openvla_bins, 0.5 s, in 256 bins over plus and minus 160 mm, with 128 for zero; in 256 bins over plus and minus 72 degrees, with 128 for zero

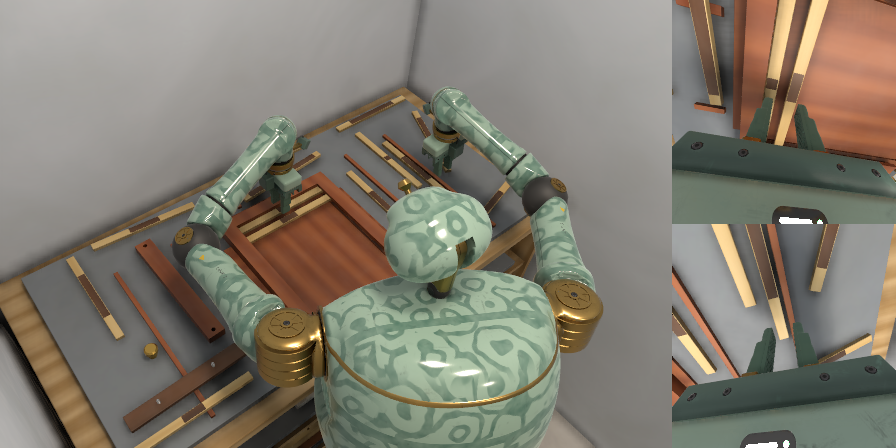R 267 -142 1517, 6 58 81, 78 -53 33, 24. L -131 -50 1423, -4 65 76, 62 61 -49, 30. Base. Camera 1137, 5 -65 -76

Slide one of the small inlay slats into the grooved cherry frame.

128 128 128 128 128 128 56 36 120 122 128 130 131 70 128 128 128
